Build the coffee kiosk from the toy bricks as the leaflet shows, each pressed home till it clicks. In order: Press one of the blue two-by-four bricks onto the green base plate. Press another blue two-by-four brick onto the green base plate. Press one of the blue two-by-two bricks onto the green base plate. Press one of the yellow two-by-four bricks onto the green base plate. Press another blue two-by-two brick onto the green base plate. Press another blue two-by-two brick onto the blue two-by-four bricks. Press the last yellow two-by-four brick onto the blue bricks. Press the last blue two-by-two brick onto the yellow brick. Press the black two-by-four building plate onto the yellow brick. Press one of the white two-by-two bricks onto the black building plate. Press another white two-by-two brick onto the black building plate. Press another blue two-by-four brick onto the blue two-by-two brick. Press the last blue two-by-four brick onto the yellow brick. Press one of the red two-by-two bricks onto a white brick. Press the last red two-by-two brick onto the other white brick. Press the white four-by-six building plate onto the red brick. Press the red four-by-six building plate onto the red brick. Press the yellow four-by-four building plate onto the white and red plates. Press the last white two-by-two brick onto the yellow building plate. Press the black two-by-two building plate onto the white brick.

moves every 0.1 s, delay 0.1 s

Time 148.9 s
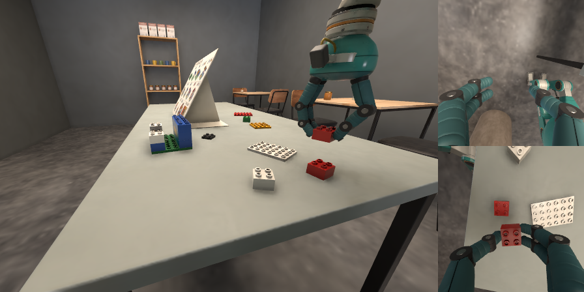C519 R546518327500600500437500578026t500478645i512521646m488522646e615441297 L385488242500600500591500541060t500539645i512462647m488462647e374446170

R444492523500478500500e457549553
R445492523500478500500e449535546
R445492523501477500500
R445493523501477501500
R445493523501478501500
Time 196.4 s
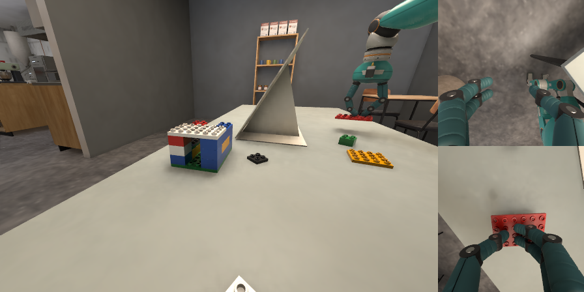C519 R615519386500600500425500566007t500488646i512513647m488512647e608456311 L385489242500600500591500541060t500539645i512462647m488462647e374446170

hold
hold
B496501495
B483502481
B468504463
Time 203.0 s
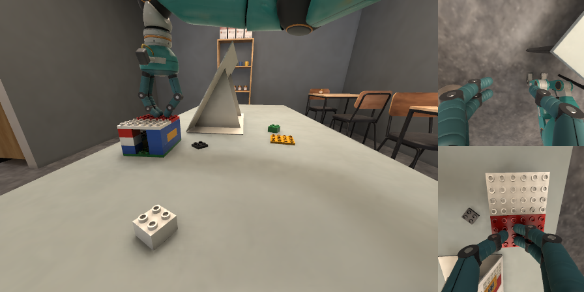C519 R462515359494600498401494508007t500487645i512512646m488512646e535467334 L385488242500600500591500541060t500539645i512462647m488462647e374446170

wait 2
R501519500499500498500t500524487i500482492m500482492
R501513499501500498500t500513494i500491496m500491497
R501507499t500499499i500502500m500502500
R501502499501500499500t500494501i500506501m500506501
R501499499t500493501i500506501m500507501
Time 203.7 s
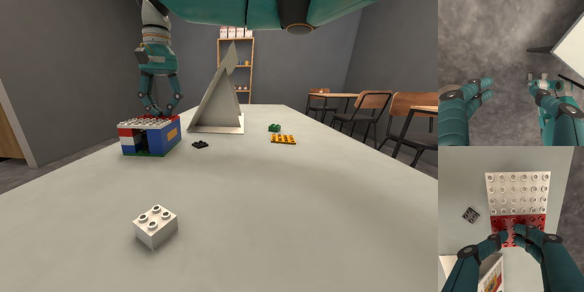C519 R463515358496600500400496509008t500487644i512512646m488512645e535467334 L385488242500600500591500541060t500539645i512462647m488462647e374446170

R501497500t500493501i500507501m500507501
R500489500t500495501i500503501m500503501
R502483499500501500500i500501500
R514482494500502499500t500500501i500499500m500499500
R529486487500502498500t500502500e529491504
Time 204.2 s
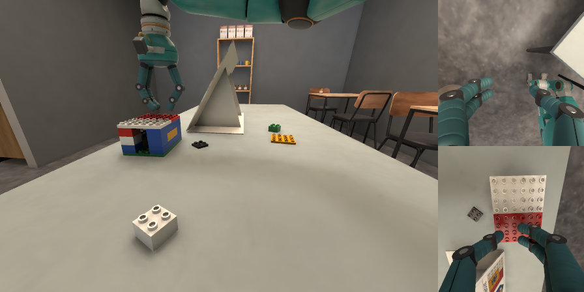C519 R464509358496600501401496509022t500479646i512519647m488519647e536465334 L385488242500600500591500541060t500539645i512462647m488462647e374446170

R543496482499503497500
R551505482499504497500
R554509492499504498500
R556511503499504499500
R556513510499504500500
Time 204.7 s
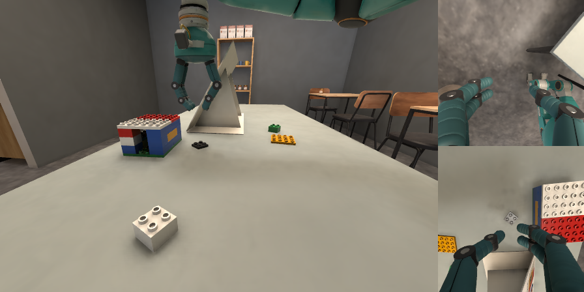C519 R490510351500600501401500516019t500481646i512518647m488518647e559464335 L385489242500600500591500541060t500539645i512462647m488462647e374446170

R556514512499504500500e551499487
R555514513499504499500e548495484
R555515513499504499500
R554515513500504500500
R554514513500504500500
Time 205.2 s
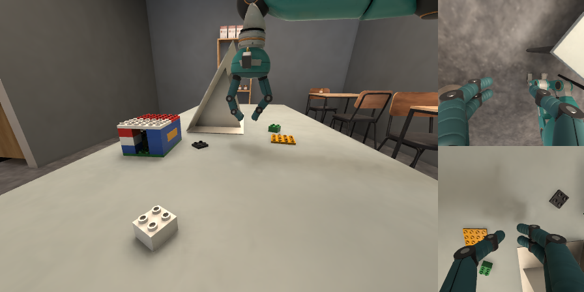C519 R521517358500600500403500524019t500481646i512518647m488518647e586463327 L385488242500600500591500541060t500539645i512462647m488462647e374446170

R549513511500504500500
R542513510500504500500
R530511507
R519509505
R508505503
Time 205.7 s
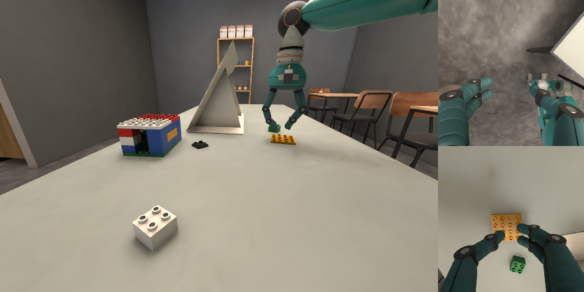C519 R543524363500600500404500529019t500481646i512518647m488518647e602460317 L385488242500600500591500541060t500539645i512462647m488462647e374446170

R502502501
R500500500
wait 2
R500503499
R500506499
R500510499
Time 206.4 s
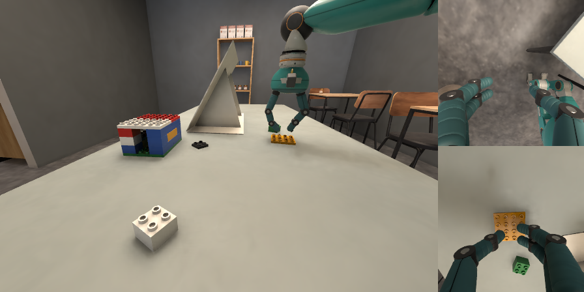C519 R545526363500600500404500529019t500481646i512518647m488518647e603460316 L385488242500600500591500541060t500539645i512462647m488462647e374446170

R500512499
R500511499
R500508500
hold
R500503500
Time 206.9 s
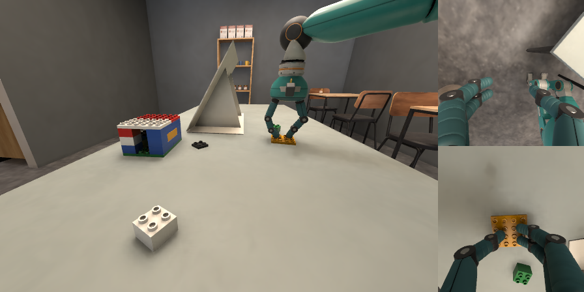C519 R545530363500600500404500529017t500482646i512516646m488516646e603462317 L385488242500600500591500541060t500539645i512462647m488462647e374446170

hold
Ri500502501m500502501
Rt500504500i500498501m500498501
Rt500505500i500496501m500497501
Rt500505500m500496501
Rt500506500i500495500m500496500
Rt500506500i500499500m500495500
Rt500506500m500495500
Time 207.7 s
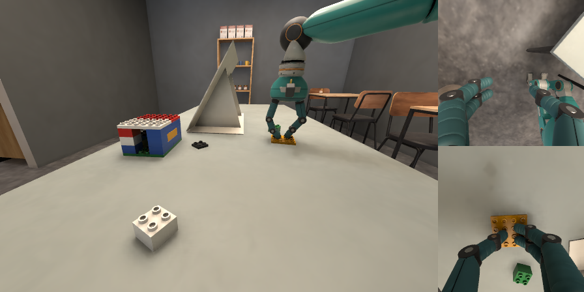C519 R545531363500600500404500529008t500487646i512512647m488513647e603462317 L385489242500600500591500541060t500539645i512462647m488462647e374446170

Rt500502499m500494500
Rm500493499
Rm500492499
Rt500510496i500495498m500494497
Rt500520491i500487495m500486494
Rt500529484i500481491m500479489
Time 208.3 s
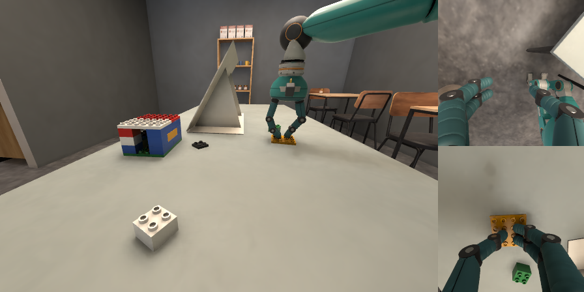C519 R544530363500600501404500529007t500486647i512511646m488510648e603462317 L385489242500600500591500541060t500539645i512462647m488462647e374446170

Rt500531482i500479489m500477488
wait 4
R500502499
R500501499
R500499500
R501495500
R500488500t500526487i500483492m500482491
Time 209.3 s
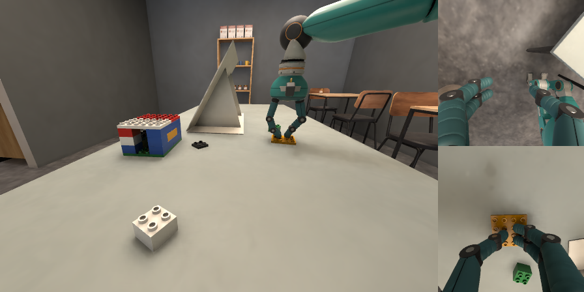C519 R544530363500600500404500529006t500487646i512511647m488510647e603462317 L385488242500600500591500541060t500539645i512462647m488462647e374446170

R498481499t500523488i500485493m500483492
R488474498500499500500e494492503
R476471495
R461477491500497500500
R449486489499496500500
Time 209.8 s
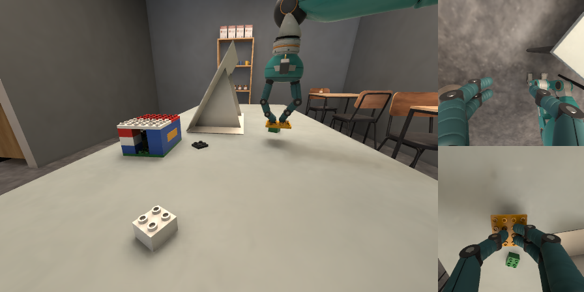C519 R537518362500600500404500528006t500487646i512511647m488511647e600459318 L385488242500600500591500541060t500539645i512462647m488462647e374446170

R444489489500496499500
R443489488500496499500e458506522
R444488487500496500500e456502519
R444488488500496501500
R444491488500496501500
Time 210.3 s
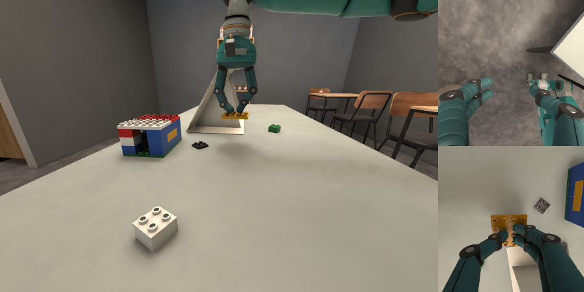C519 R506511355501600500402501520007t500487646i512511647m488511647e579463330 L385489242500600500591500541060t500539645i512462647m488462647e374446170

R443493488500496500500
R442494491500496500500
R443496494501496500500
R448500497501496501500e450497499
R455502499501497501500t500526487i500483492m500481491e458497496
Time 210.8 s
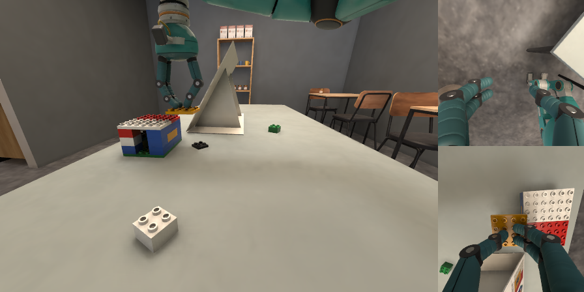C519 R474508350501600500401501512006t500487646i512511647m488511647e549464335 L385489242500600500591500541060t500539645i512462647m488462647e374446170

R468504500t500528485i500481491m500479490e469499496
R481506500t500530482i500479489m500477488
R492505501t500528484i500480490m500479489
R497501501t500523489i500485493m500483492
hold
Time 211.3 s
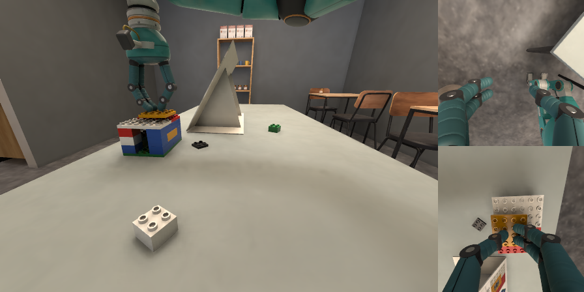C519 R462510350500600500401500510006t500487646i512511647m488511647e534464334 L385488242500600500591500541060t500539645i512462647m488462647e374446170

hold
R500501500500498501500
R500502501500497502500
R501502501
R501503500
R500504500
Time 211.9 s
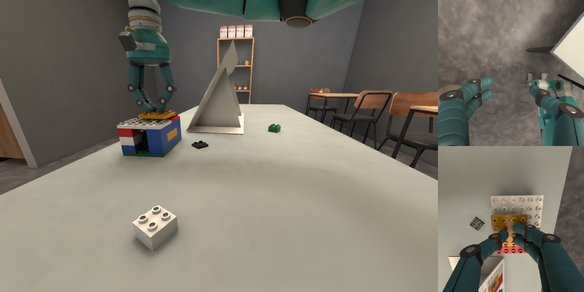C519 R462510350498600501400498508006t500487647i512511647m488511648e535464334 L385488242500600500591500541060t500539645i512462647m488462647e374446170

R500505500
R500506500
R500507499500500501500t500524487i500483492m500482491
R500510499t500527485i500481491m500480490
R501513499500500501500t500529484i500479490m500478489
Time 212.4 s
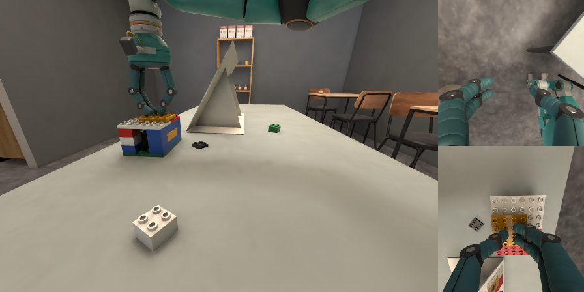C519 R462512350498600501400498508006t500487646i512512647m488511648e535465334 L385488242500600500591500541060t500539645i512462647m488462647e374446170

R500516499500500502500t500530483i500478489m500477488
R500520500
R500522500499499501500
R500525500498500501500
R500525501494500500500
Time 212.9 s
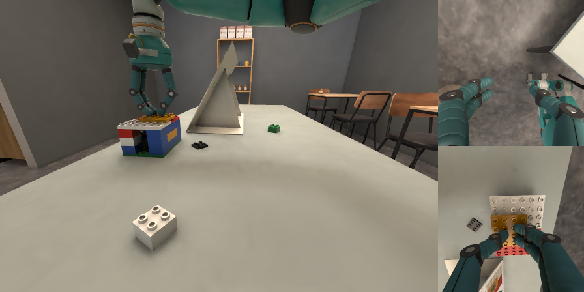C519 R462512351494600503400494507007t500488646i512512647m488511647e537466335 L385488242500600500591500541060t500539645i512462647m488462647e374446170

R500524502491499500500
R500523501493499500500
R500523500497500500500
R500523499503501502500
R501523497508501504500
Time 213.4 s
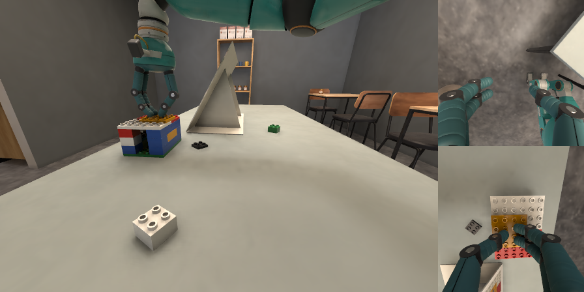C519 R462513351492600496401493507007t500488646i512512647m488512646e537468335 L385488242500600500591500541060t500539645i512462647m488462647e374446170

R500523497508500500500
R498522498506500495500
R498522499503500495500
R498522499499500497500
R498522501494500496500
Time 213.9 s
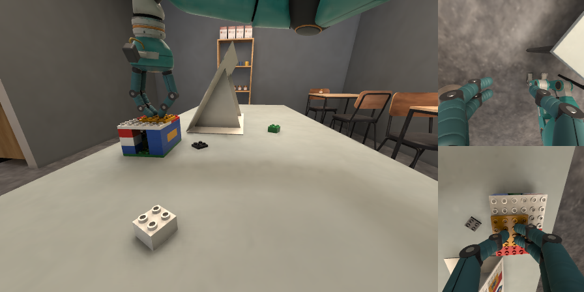C519 R462513350493599510401492508007t500489645i512513647m488512647e539467335 L385488242500600500591500541060t500539645i512462647m488462647e374446170

R498522502489499495500
R499522502490499498500
R501522501492499503500
hold
hold
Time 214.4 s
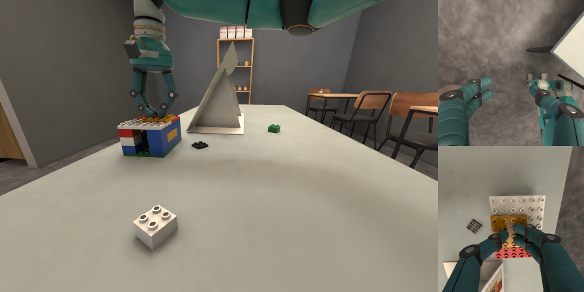C519 R462513351494600497400494508006t500488646i512512647m488511646e537468335 L385488242500600500591500541060t500539645i512462647m488462647e374446170

R500522500
hold
R500521500t500528484m500477490
R500517500500500498500t500521489i500485492m500484493
R499511499502500496500t500505496i500497497m500496498
R500506499502500496500t500494500i500505500m500505501
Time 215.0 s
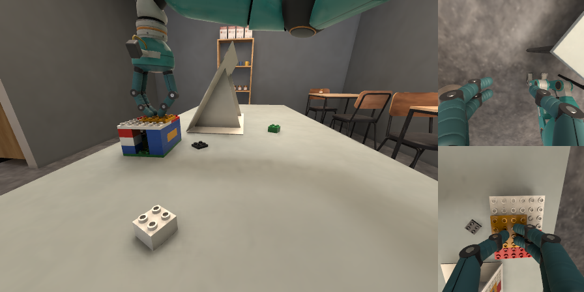C519 R462513351494600498400494507005t500489645i512511647m488511646e537468335 L385488242500600500591500541060t500539645i512462647m488462647e374446170

R500501499501500497500t500493500i500507500m500507501
R500498499501500498500t500492501i500508501m500508502
R500496500t500493501i500504501m500507501e498492500
R500492500t500498501m500505501e500492500
R500487500m500501500
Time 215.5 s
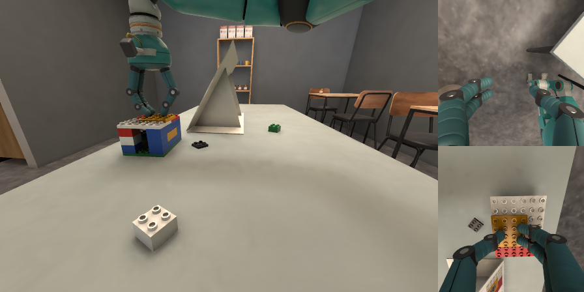C519 R462512350498600501400498507020t500481645i512518646m488517647e535465334 L385488242500600500591500541060t500539645i512462647m488462647e374446170

R500487500t500502500i500499500m500499500
R500488500m500498500
R500493500
hold
hold
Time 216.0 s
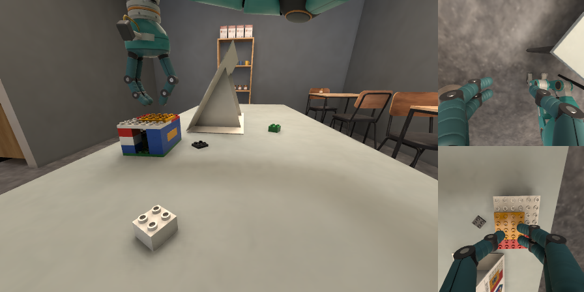C519 R462506350498600501400498507019t500481646i512518647m488518647e535462334 L385488242500600500591500541060t500539645i512462647m488462647e374446170

hold
hold
R502495495500501500500t500492500i500508500m500508500
R504490488500502500500t500483500i500517500m500517500
R509495472499507500500t500480500i500520500m500520500
R513504455499512499500
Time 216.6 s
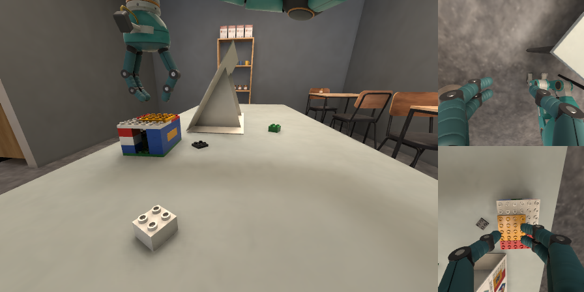C519 R463504346498600501401498510039t500471646i512527647m488527647e536461334 L385488242500600500591500541060t500539645i512462647m488462647e374446170

R517509446499514499500e515505502
R518511442499514499500e515505502
R519515441499515499500
R518520442498515499500
R518522443498514500500
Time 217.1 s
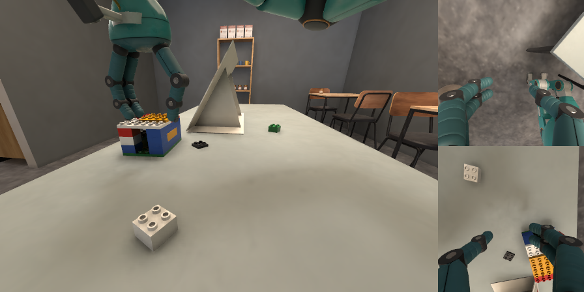C519 R472510316500600501407499536060t500461646i512538647m488538647e543465335 L385488242500600500591500541060t500539645i512462647m488462647e374446170

R518524444499513500500
R516524449499513499500
R514522455499511499500
R510517467499506500500
R506511480
